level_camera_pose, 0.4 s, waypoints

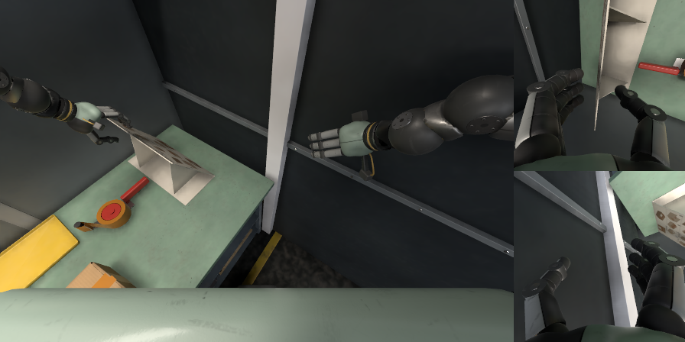R 206 416 389, -25 75 61, -94 -4 -33, 92, tips 0 -56 145, 23 54 147, 0 54 147, -23 54 146. L -474 496 513, 28 87 41, -49 50 -71, 47, tips 0 33 145, 23 -31 147, 0 -32 147, -23 -31 146. Base. Head 0 55. Camera 822, 0 82 57, 100 0 0
R552604347475575561406496467092t500500500i500500500m500500500r500500500 L382624378528587541451550429047t500500500i500500500m500500500r500500500 B500500500 E500500

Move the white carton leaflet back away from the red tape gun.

R552604348475575561406496467092 L385638385529587540450550429033t500491500i500507500m500507500r500508500
